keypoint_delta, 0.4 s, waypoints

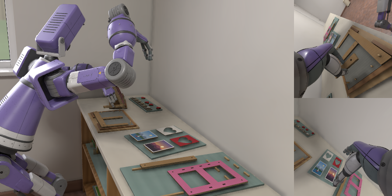R -37 214 1351, 0 100 0, 84 0 54, 96, tips 15 -12 123, 21 106 124, 4 106 125, -13 107 122. L -197 583 1766, 35 93 11, -32 1 95, 11, tips 15 -27 125, 15 -63 126, 7 -44 73, -10 -40 65. Base. Camera 661, 1 29 96, 100 -4 0

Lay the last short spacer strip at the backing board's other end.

R500500499500501501500500501 L501500500501500495498500504t500498500i500502500m500500500r500500500 B494515529
